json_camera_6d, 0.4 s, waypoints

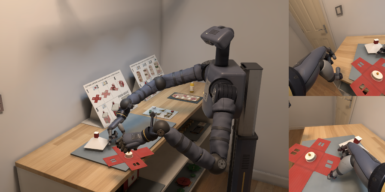R -144 251 1775, 24 96 -13, -88 16 -44, 65, tips 15 -8 124, 15 100 126, 6 43 74, -10 40 66, -21 39 59. L -89 247 1500, -32 69 65, 94 17 29, 18, tips 17 -24 106, 17 -70 107, 6 -43 74, -10 -40 66, -21 -39 60. Camera 903, 0 -94 -35
{"right": {"position": [-0.144, 0.251, 1.775], "rotation": [0.401, -0.221, -0.889, -0.884, 0.163, -0.439], "gripper": 0.065, "thumb": [0.015, -0.008, 0.124], "index": [0.015, 0.100, 0.126], "middle": [0.006, 0.043, 0.074], "ring": [-0.010, 0.040, 0.066], "little": [-0.021, 0.039, 0.059]}, "left": {"position": [-0.089, 0.247, 1.500], "rotation": [-0.090, -0.701, 0.707, 0.943, 0.170, 0.288], "gripper": 0.018, "thumb": [0.017, -0.024, 0.106], "index": [0.017, -0.070, 0.107], "middle": [0.006, -0.043, 0.074], "ring": [-0.010, -0.040, 0.066], "little": [-0.021, -0.039, 0.060]}}

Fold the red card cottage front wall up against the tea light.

{"right": {"position": [-0.129, 0.275, 1.779], "rotation": [0.402, -0.221, -0.888, -0.882, 0.167, -0.441], "gripper": 0.064, "thumb": [0.015, -0.008, 0.124], "index": [0.016, 0.102, 0.125], "middle": [0.006, 0.044, 0.074], "ring": [-0.010, 0.041, 0.065], "little": [-0.021, 0.039, 0.059]}, "left": {"position": [-0.089, 0.247, 1.500], "rotation": [-0.090, -0.701, 0.708, 0.943, 0.170, 0.288], "gripper": 0.018, "thumb": [0.017, -0.024, 0.107], "index": [0.017, -0.070, 0.107], "middle": [0.006, -0.044, 0.074], "ring": [-0.010, -0.040, 0.066], "little": [-0.021, -0.039, 0.060]}}
